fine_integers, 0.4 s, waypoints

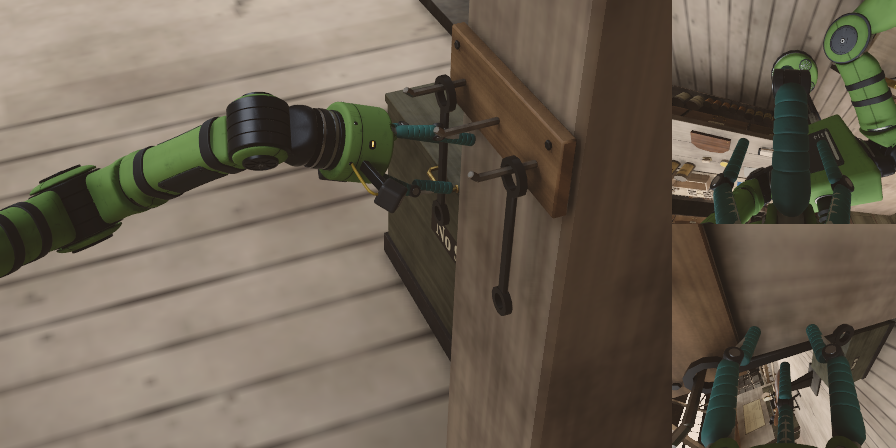R 542 -579 1284, 65 -65 -38, -58 -12 -80, 60. L 349 -26 1429, 0 0 -100, 0 -100 0, 102. Camera -316 -883 1940, 68 36 -64, 43 -90 -4
54219,-57880,128360,-15156,19809,-16591,6048,34892,-2581,142900,31414,12,-1,10200

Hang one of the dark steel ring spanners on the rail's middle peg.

54219,-57908,128346,-15149,19790,-16613,2046,34876,-2539,142900,31416,11,-6,10200
